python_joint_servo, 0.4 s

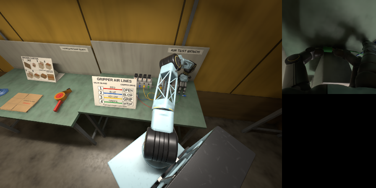R joints 49 74 -40 59 51 75 119, 429 -733 836, 9 24 -97, -87 49 5, 28, tips 0 -27 157, 30 108 170, 0 24 160, -30 108 170. Torso joints 560. Base. Camera 1 154 1709, 52 -41 -75, -62 -78 0
arm.servo_j([0.847, 1.295, -0.706, 1.038, 0.895, 1.302, 2.076])
arm.gripper.move(0.028)
arm.move_thumb(0.000, -0.027, 0.157)
arm.move_index(0.030, 0.108, 0.170)
arm.move_middle(0.000, 0.024, 0.160)
arm.move_ring(-0.030, 0.108, 0.170)
torso.move(0.560)
base.move(0.000, 0.000, 0.000)

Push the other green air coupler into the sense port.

arm.servo_j([0.875, 1.300, -0.709, 1.005, 0.886, 1.324, 2.075])
arm.gripper.move(0.013)
arm.move_thumb(0.000, -0.023, 0.156)
arm.move_index(0.030, 0.098, 0.175)
arm.move_middle(0.000, 0.015, 0.156)
arm.move_ring(-0.030, 0.098, 0.175)
